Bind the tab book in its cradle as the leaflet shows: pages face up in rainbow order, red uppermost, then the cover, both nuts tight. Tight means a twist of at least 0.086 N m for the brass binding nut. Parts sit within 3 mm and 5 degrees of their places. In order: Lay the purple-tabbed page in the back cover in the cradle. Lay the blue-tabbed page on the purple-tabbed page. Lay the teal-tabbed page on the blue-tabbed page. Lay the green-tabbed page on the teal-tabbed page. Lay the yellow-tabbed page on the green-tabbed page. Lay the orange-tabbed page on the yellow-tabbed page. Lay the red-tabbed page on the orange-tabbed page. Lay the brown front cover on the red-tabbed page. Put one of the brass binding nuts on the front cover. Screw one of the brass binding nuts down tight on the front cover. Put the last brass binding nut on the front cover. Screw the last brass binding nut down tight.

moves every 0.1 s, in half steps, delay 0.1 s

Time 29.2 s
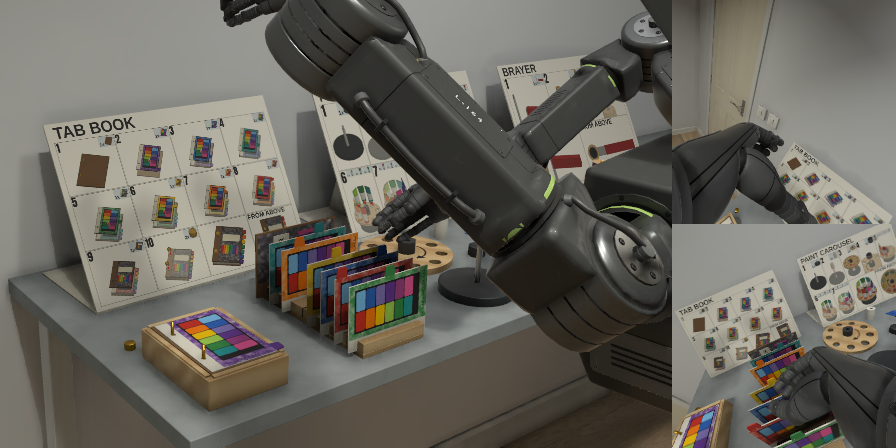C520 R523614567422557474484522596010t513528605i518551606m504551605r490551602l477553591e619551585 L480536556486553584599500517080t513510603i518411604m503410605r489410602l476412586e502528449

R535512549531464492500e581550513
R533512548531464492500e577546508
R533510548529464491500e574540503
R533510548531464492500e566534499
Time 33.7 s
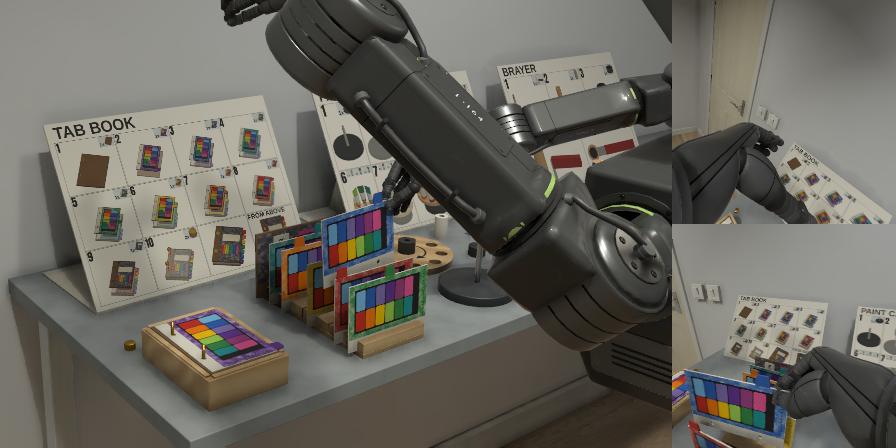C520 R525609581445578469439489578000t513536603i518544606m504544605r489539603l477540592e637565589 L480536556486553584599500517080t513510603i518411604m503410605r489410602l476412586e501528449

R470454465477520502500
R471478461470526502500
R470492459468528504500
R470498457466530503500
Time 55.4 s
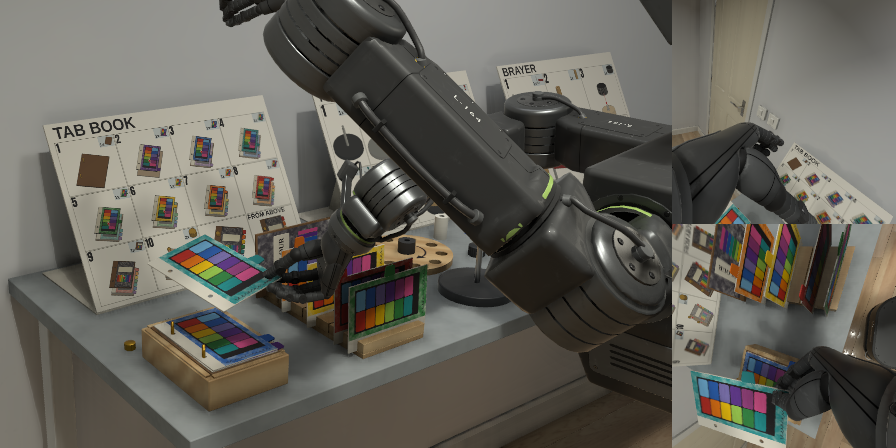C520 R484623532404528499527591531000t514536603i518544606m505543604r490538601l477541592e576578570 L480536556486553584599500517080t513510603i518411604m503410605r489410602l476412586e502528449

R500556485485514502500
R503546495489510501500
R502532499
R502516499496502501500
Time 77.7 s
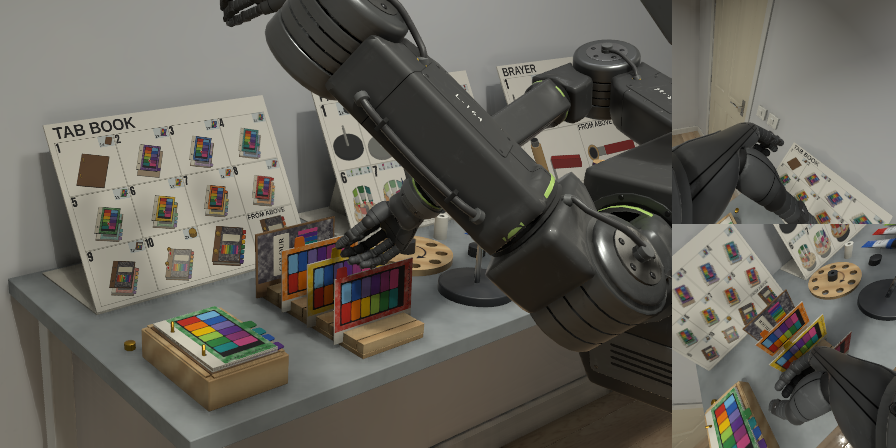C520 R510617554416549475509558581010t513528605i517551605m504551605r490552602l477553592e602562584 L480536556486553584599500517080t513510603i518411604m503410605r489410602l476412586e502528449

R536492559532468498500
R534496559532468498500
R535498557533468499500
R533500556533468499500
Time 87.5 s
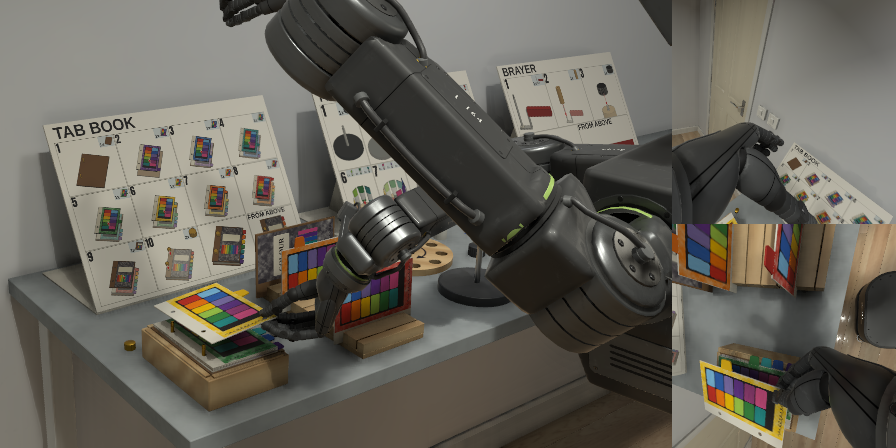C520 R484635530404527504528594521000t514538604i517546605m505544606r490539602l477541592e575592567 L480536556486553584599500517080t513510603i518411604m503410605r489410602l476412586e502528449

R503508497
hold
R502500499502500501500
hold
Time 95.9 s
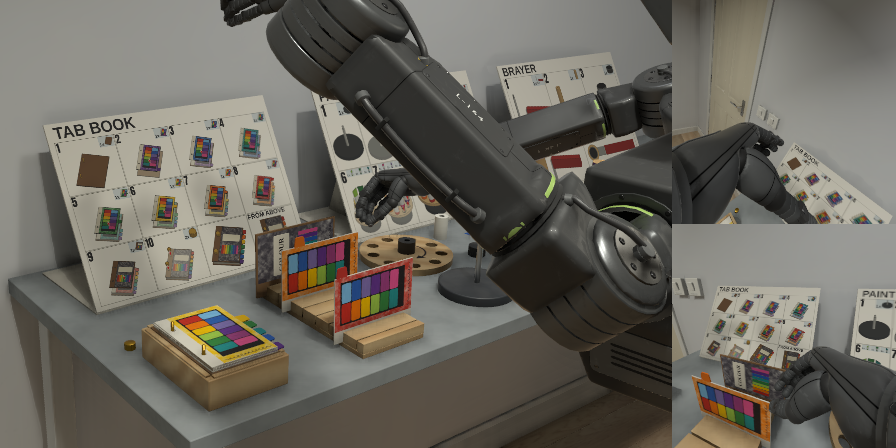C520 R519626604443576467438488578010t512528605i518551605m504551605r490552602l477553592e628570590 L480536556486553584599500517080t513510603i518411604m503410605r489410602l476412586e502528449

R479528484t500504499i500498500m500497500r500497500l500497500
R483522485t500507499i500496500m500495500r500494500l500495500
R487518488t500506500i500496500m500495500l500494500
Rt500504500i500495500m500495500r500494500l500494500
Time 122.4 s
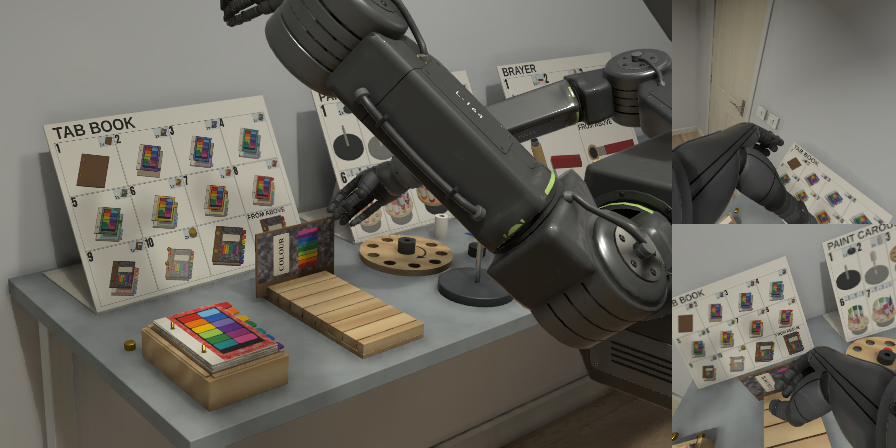C520 R507619593429561464474524593011t513528604i518551605m504551605r490551602l477553591e616565588 L480536556486553584599500517080t513510603i518411604m503410605r489410602l476412586e502527449

R515500570533468500500
R515500570533468500500e504498499
R515500568533470500500e498502499
R514500566533470500500e496510501
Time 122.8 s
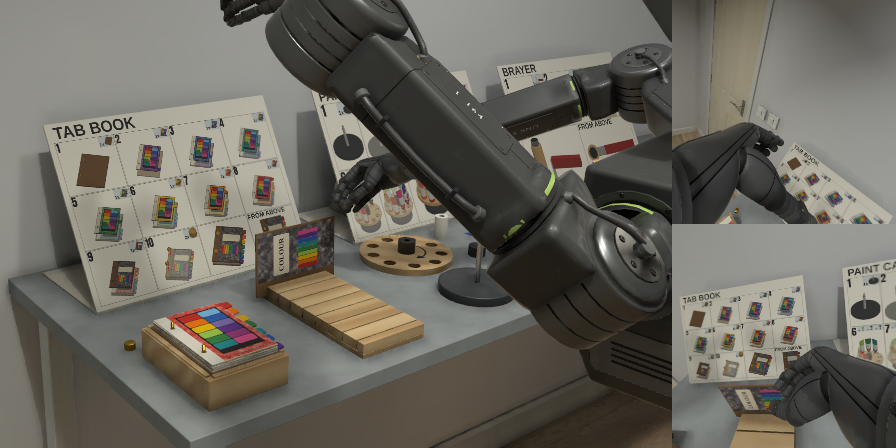C520 R510620606436568463455506589011t513528604i518551605m504551605r490551602l477553591e618564588 L480536556486553584599500517080t513510603i518411604m503410605r489410602l476412586e502527449

R509500560531472502500e499530504
R501508550528476503500
R496518532520482501500
R489524511512488501500
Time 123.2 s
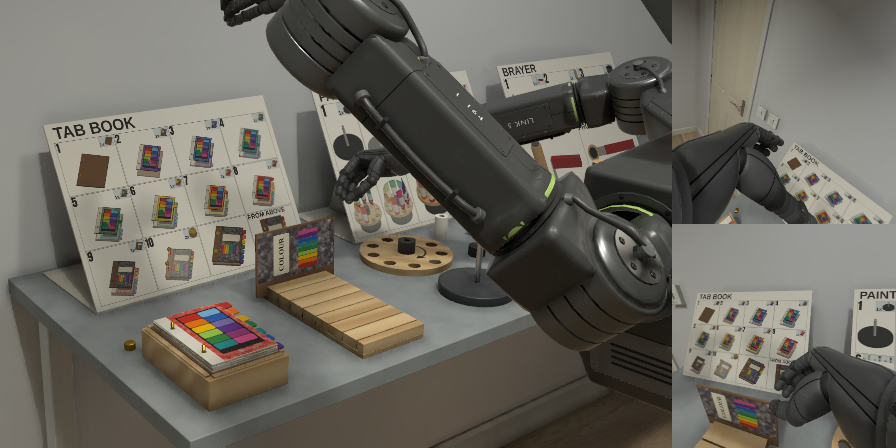C520 R511621616442573466441491580011t513528604i518551605m504551605r490551602l477553591e618568589 L480536556486553584599500517080t513510603i518411604m503410605r489410602l476412586e502527449

R486520496
R490514491
R496506493
hold
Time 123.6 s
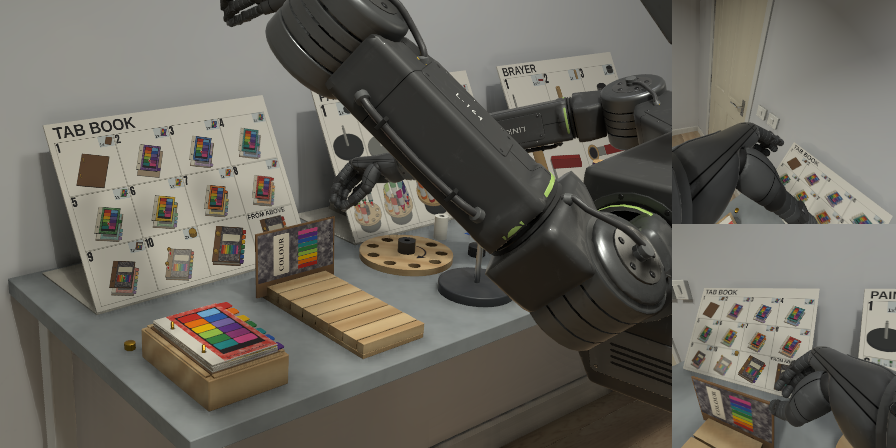C520 R509624617443575466438488578011t513528604i518551605m504551605r490551602l477553591e617575589 L480536556486553584599500517080t513510603i518411604m503410605r489410602l476412586e502527449

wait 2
R499498496
hold
R490508489
R482522483502500499500
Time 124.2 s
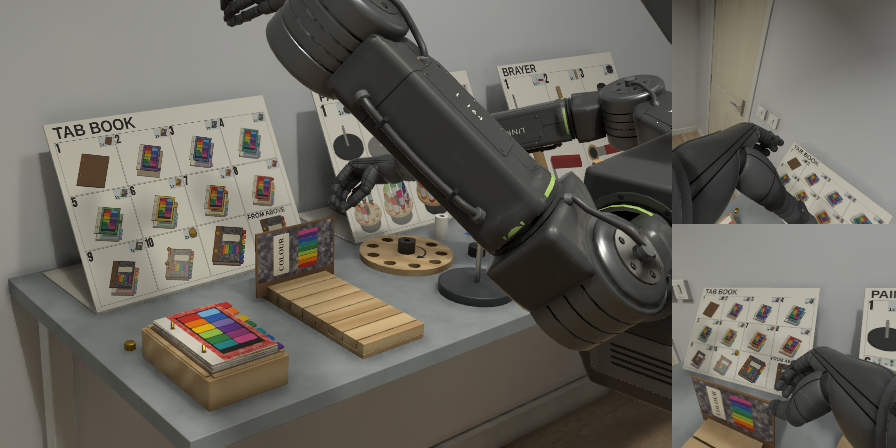C520 R508625617443574466438488578011t513528604i518551605m504551605r490551602l477553591e616575589 L480536556486553584599500517080t513510603i518411604m503410605r489410602l476412586e502527449

R477528479
R476526481t500501500m500498500r500499500l500499500
R479522484t500504500i500496500m500495500r500496500l500496500
R485520486
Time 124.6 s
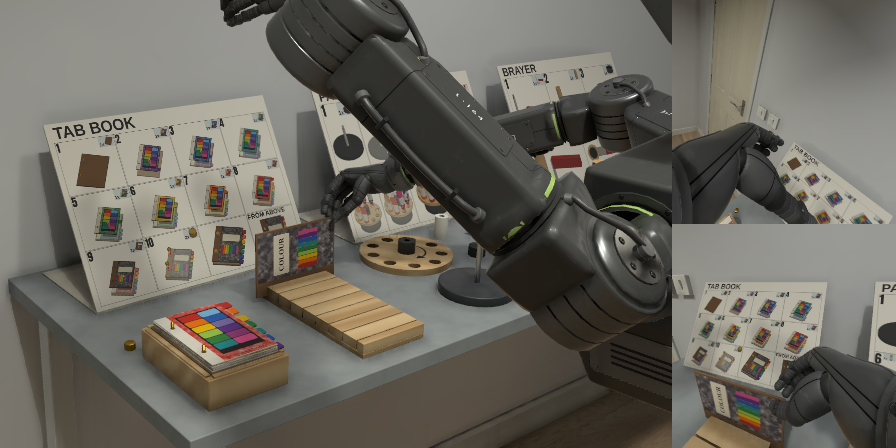C520 R505629614443575466438488577011t513528604i518551605m504551605r490551602l477553591e612575588 L480536556486553584599500517080t513510603i518411604m503410605r489410602l476412586e502527449

R490512489t500504500i500496500m500495500r500496500l500496500
Rt500504500i500496500m500495500r500496500l500496500
Rt500504500i500496500m500495500r500496500l500496500
Rt500499500i500495500r500496500l500496500
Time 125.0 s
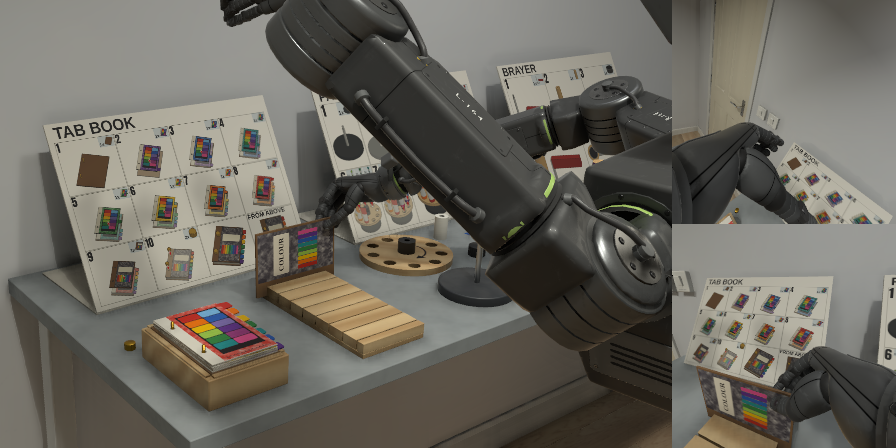C520 R502632613443575466438488577001t513532604i518547605m504545605r490546602l477548591e609576588 L480536556486553584599500517080t513510603i518411604m503410605r489410602l476412586e502527449

Rt500505498i499498499m500498499r500494500l500494500
Rt502519492i499492496m500495497
Rt504532483i498486493m500492495
Rt505536478i499483491m501490494r501494497
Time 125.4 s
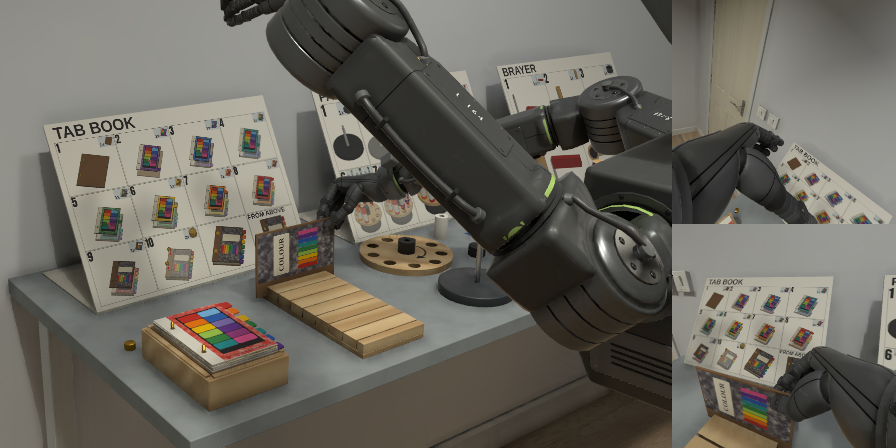C520 R502632613443575466438488577000t513532604i518544605m503543606r489542603l476542591e608576588 L480536556486553584599500517080t513510603i518411604m503410605r489410602l476412586e502527449

Rt505534479r502493496
Ri495482490
R502498494
Rt503533480m498489494
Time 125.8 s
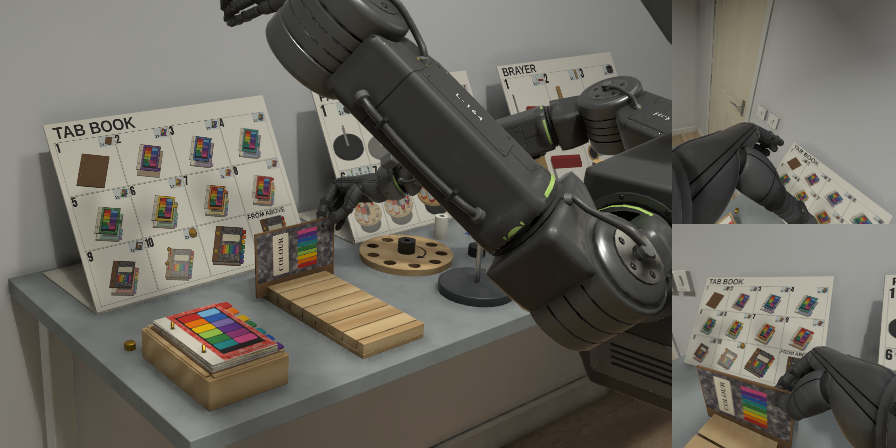C520 R502632613443575467438487577000t514534604i517544605m506543605r490542603l477541591e608576588 L480536556486553584599500517080t513510603i518411604m503410605r489410602l476412586e502527449

hold
R500496494
hold
hold
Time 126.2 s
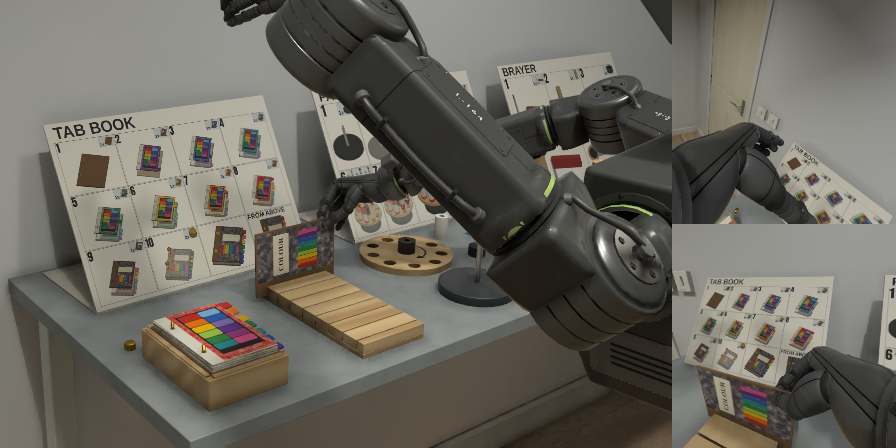C520 R502632613443575467438487577000t514534604i517544605m507543605r490542603l477541591e608576588 L480536556486553584599500517080t513510603i518411604m503410605r489410602l476412586e502527449

R501470496498502501500
R499442498
R489416493
R480408480498502499500
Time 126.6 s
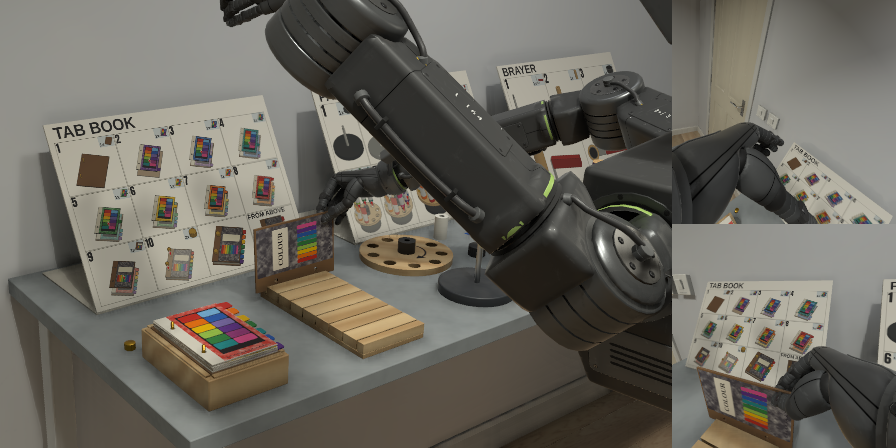C520 R502628613443575466438488578000t514534604i517544605m507543605r490541602l477541591e609573588 L480536556486553584599500517080t513510603i518411604m503410605r489410602l476412586e502527449

R472420464492506500500m498489493r500497498
R472440451485512502500e481450487
R479466441476520504500e486466490
R487486432469526506500t502531481i500479489m502493496r500499500e495488497
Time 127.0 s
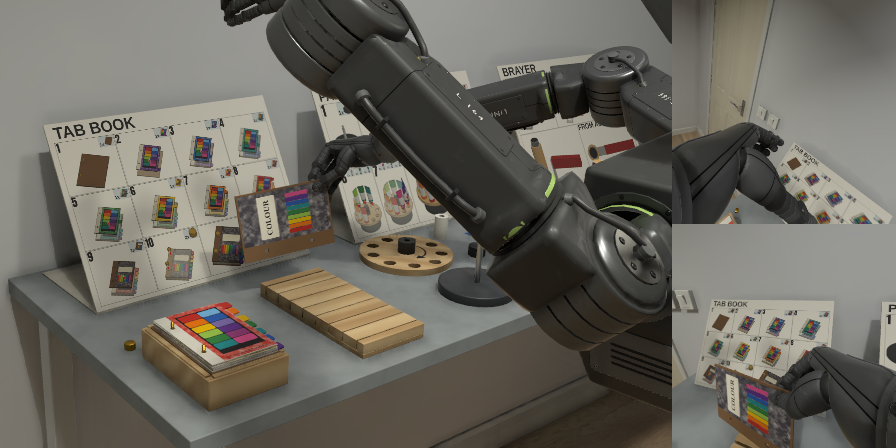C520 R498614608441573465441491580000t515536603i516546605m502541604r490538600l477541591e607564586 L480536556486553584599500517080t513510603i518411604m503410605r489410602l476412586e502527449

R492498430465528507500
R492500430465528507500
R491500431465528507500t500531481m500490495r501498499
R491500431465528507500
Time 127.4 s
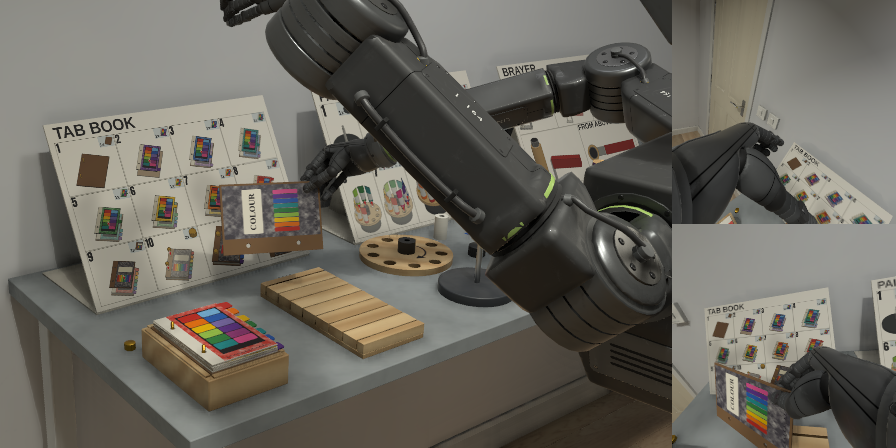C520 R495612597433563462455506589000t516536603i517546605m505542605r490538601l477541591e608564586 L480536556486553584599500517080t513510603i518411604m503410605r489410602l476412586e502528449

R491500431464530509500
R491500431464530509500m502493496
R491500431465528507500
R492502430467528508500
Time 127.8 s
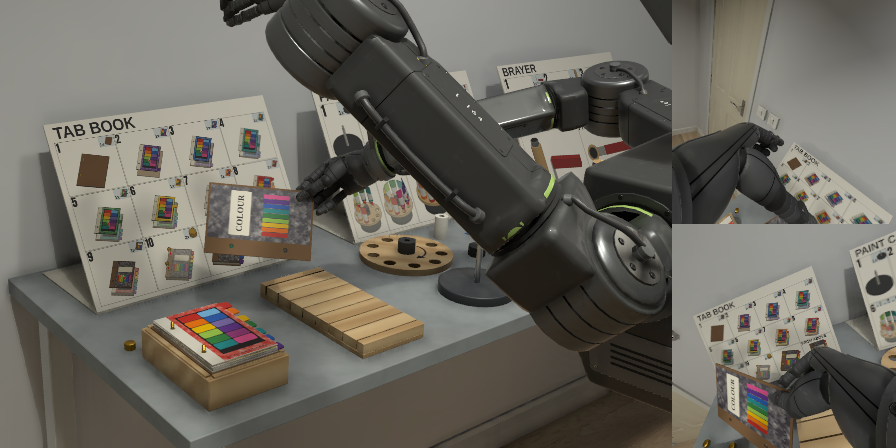C520 R493612586424553463469521593000t515536603i517546605m502541605r490538601l477541591e607570587 L480536556486553584599500517080t513510603i518411604m503410605r489410602l476412586e502528449

R492502430467528508500
R492504430465528507500t499531481i499478488r500499500
R492506430465528507500e464524488
R490512427465528507500e460522485
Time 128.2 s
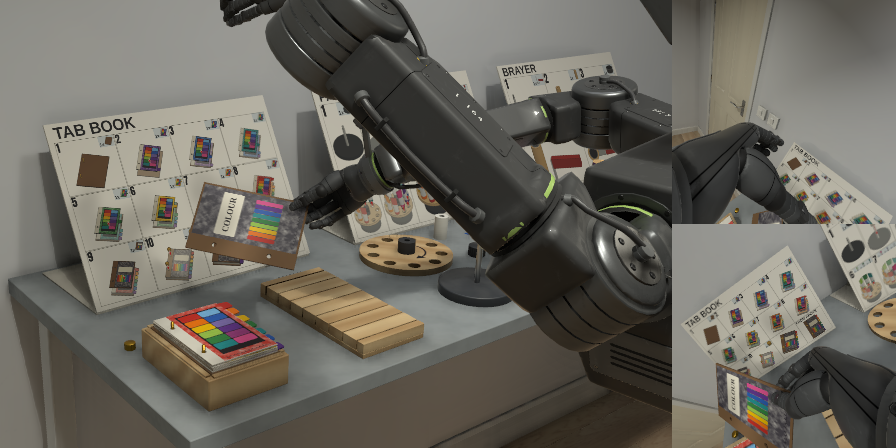C520 R491612573415541468486542590000t515536603i517546605m502541605r490538601l477541591e603575586 L480536556486553584599500517080t513510603i518411604m503410605r489410602l476412586e502528449

R491518425465528507500
R489520425465528507500
R489524423465528507500t498530481m503492495r500498499
R489528423465528507500
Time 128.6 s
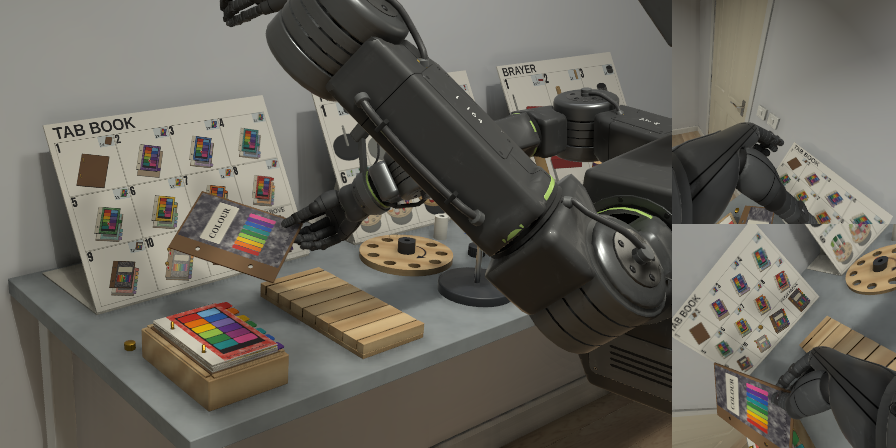C520 R489615560408531476499561580000t514536603i517546605m501542605r490538601l477541591e596580583 L480536556486553584599500517080t513510603i518411604m503410605r489410602l476412586e502528449

R490532421467528508500
R490536421467528506500
R491538419465528505500e445528458
R490540421465528507500e443512456
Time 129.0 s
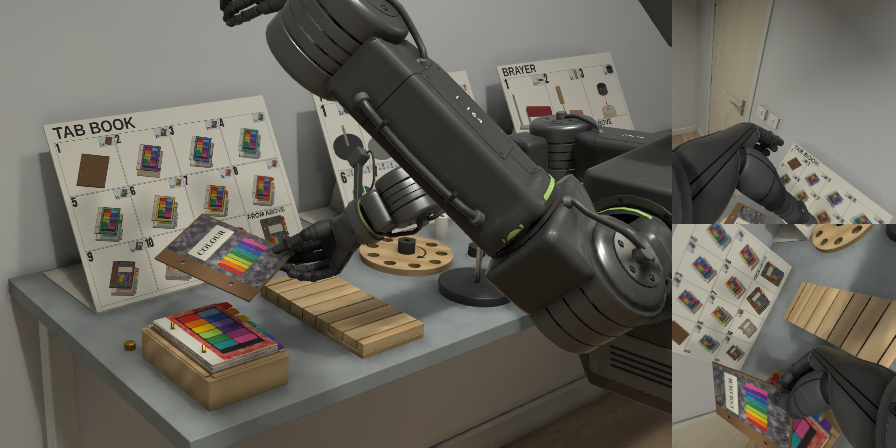C520 R486620547403522487509576564000t515535603i518546605m507543605r490538601l477541591e587588577 L480536556486553584599500517080t513510603i518411604m503410605r489410602l476412586e502528449

R491542423465528507500t497531481i498479489m497490494r501497499e445500457
R492544430467528506500e449496458
R495544449472524505500e460498464
R498542470476520504500e476510475
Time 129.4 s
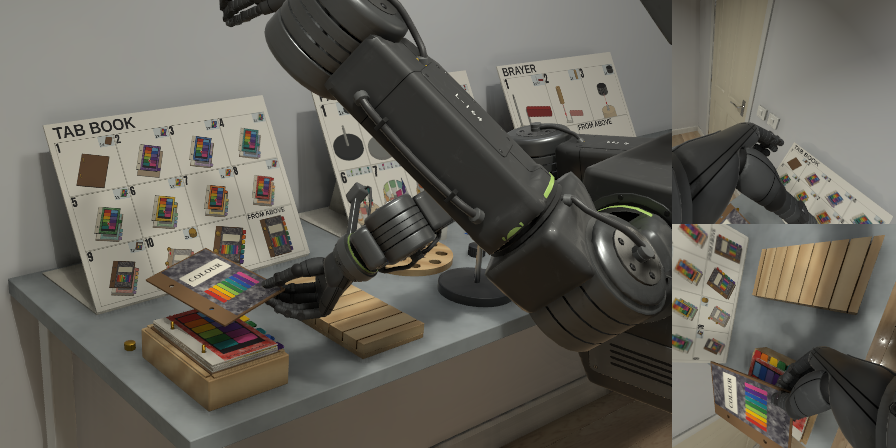C520 R484628534401517500515588544000t515535604i518546605m507543605r490539602l477541591e577589570 L480536556486553584599500517080t513510603i518411604m503410605r489410602l476412586e502527449

R501530488484512504500
R503518497491508502500
hold
R502502499
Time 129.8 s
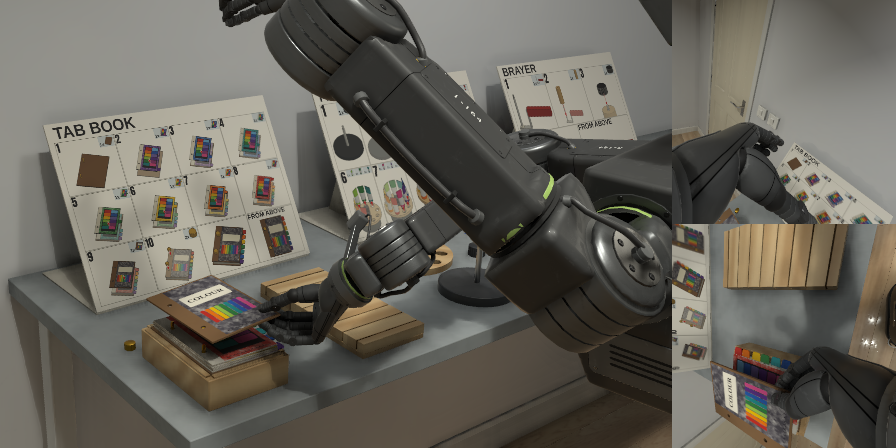C520 R483634530401515508516593533000t515535604i518546605m507543605r490539602l477541591e574591566 L480536556486553584599500517080t513510603i518411604m503410605r489410602l476412586e502528449

hold
Ri497480490m497489494r501496498
hold
hold
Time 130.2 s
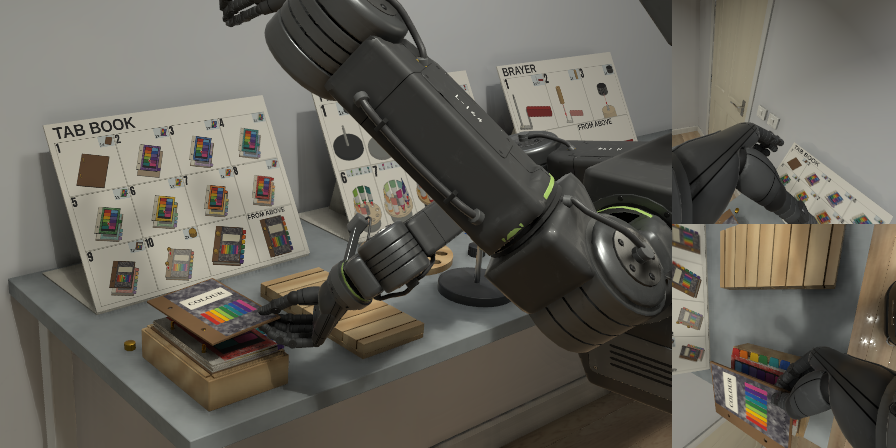C520 R483634530401515508517593532000t515535604i519546605m507543605r490539602l477541591e574592566 L480536556486553584599500517080t513510603i518411604m503410605r489410602l476412586e502528449

hold
R502498501
R503498503
hold
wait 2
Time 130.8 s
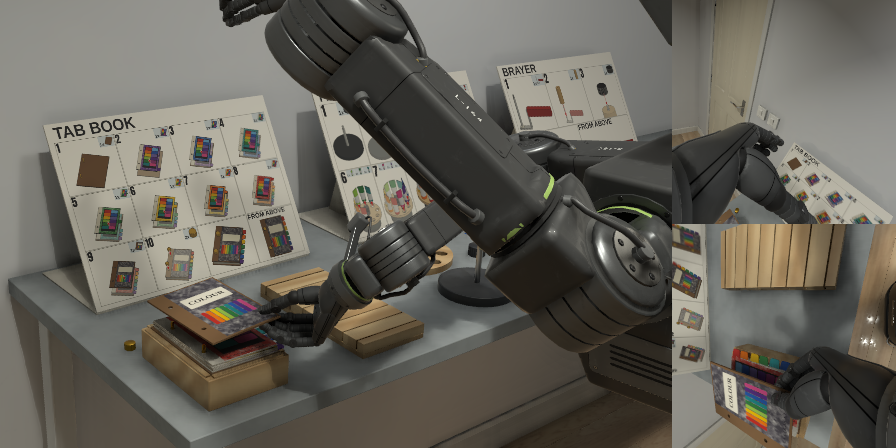C520 R484634531401515508517593532000t515535604i519546605m507543605r490539602l477541591e574591566 L480536556486553584599500517080t513510603i518411604m503410605r489410602l476412586e502528449

R502502499505502495500
R503506497509504490500r501495497e481482485
R503508497511506489500t496531482e475474479
R501506496509506490500e478472482
Re485476488
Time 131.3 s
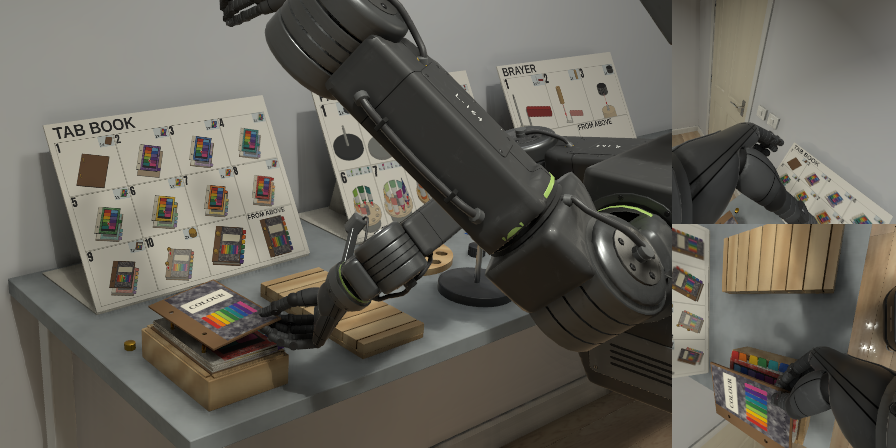C520 R484636530402519511522591536000t514535604i519546605m506542605r490538602l477541591e572589564 L480536556486553584599500517080t513510603i518411604m503410605r489410602l476412586e502527449

Rt497532481i497481490r500497498
Re491480494
R504500501
hold
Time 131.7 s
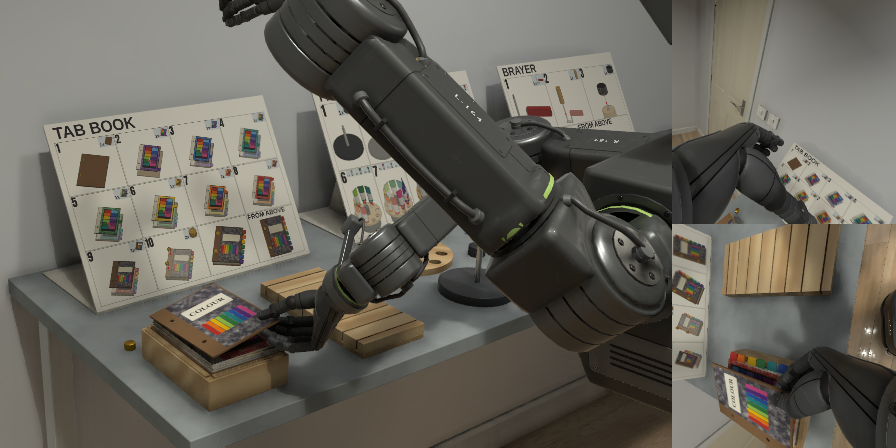C520 R483636530403521513525589537000t514534604i518545605m506542605r490538601l477541591e569585563 L480536556486553584599500517080t513510603i518411604m503410605r489410602l476412586e502528449

Rr501496498
hold
hold
R502498499501502502500
R502498499503502503500
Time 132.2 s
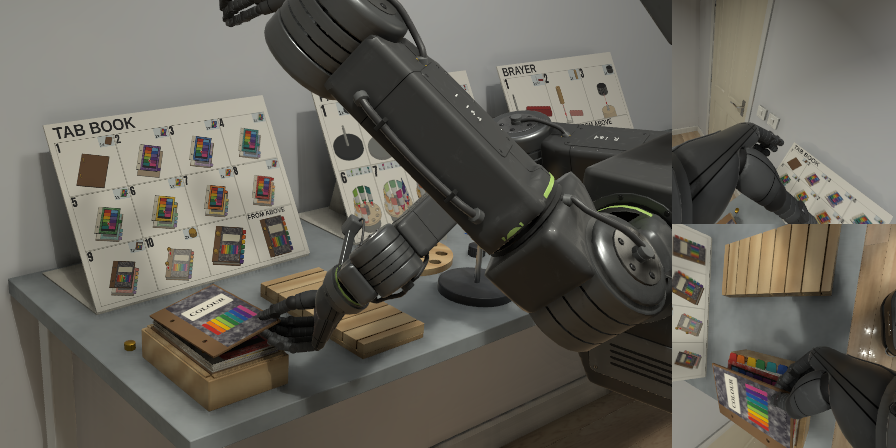C520 R484636530403521513525589537000t514534604i518545605m506542605r489538601l477541591e569584563 L480536556486553584599500517080t513510603i518411604m503410605r489410602l476412586e502527449

R502500499503504505500
R502500499503504505500
Ri497481489m498489493r502496498
hold
